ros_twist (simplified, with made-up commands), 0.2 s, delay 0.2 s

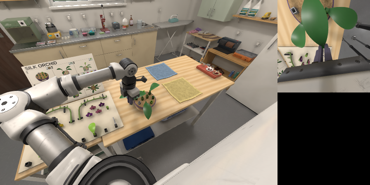R 602 -160 144, -1 2 -100, -97 -23 0, 7. Base. Camera 242 -36 606, 62 -31 -72, -45 -89 0

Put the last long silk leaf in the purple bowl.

twist: {linear: {x: 0.042, y: -0.279, z: -0.014}, angular: {x: -0.03, y: 0.00, z: -1.06}}
gripper: {position: 0.000}
cmd_vel: {linear: {x: 0.000, y: 0.000}, angular: {z: 0.00}}
